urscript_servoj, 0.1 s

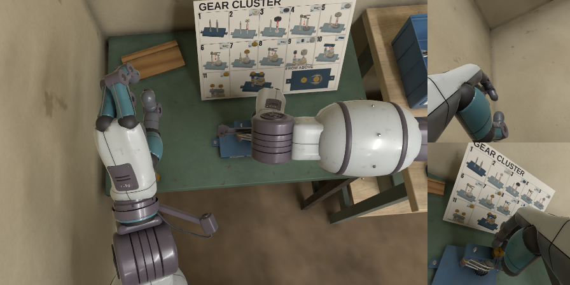R joints 76 31 -85 105 34 -98 102, 677 -52 995, 2 -1 -100, 86 -51 3, 15, tips 17 39 152, 34 73 154, 9 77 154. L joints 23 15 -2 135 1 -34 34, 644 195 1386, 95 -28 -15, -22 -23 -95, 14, tips 24 -34 133, 26 -83 135, 9 -54 93. Torso joints 569. Camera 369 153 1849, 32 -8 -95, -26 -97 -1
servoj([1.3285, 0.5333, -1.4844, 1.8348, 0.5941, -1.7154, 1.7784]) # right
rq_move(222) # right
set_thumb([0.017, 0.039, 0.152]) # right
set_index([0.034, 0.073, 0.154]) # right
set_middle([0.009, 0.077, 0.154]) # right
servoj([0.4006, 0.2597, -0.0313, 2.3579, 0.0098, -0.5870, 0.5999]) # left
rq_move(225) # left
set_thumb([0.024, -0.034, 0.133]) # left
set_index([0.026, -0.083, 0.135]) # left
set_middle([0.009, -0.054, 0.093]) # left
set_torso([0.569])

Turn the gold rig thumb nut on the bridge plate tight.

servoj([1.3104, 0.4889, -1.4556, 1.7896, 0.6035, -1.8385, 1.8934]) # right
rq_move(254) # right
set_thumb([0.027, 0.062, 0.145]) # right
set_index([0.032, 0.064, 0.150]) # right
set_middle([0.009, 0.067, 0.150]) # right
servoj([0.4008, 0.2591, -0.0326, 2.3575, 0.0088, -0.5873, 0.5993]) # left
set_index([0.026, -0.082, 0.135]) # left
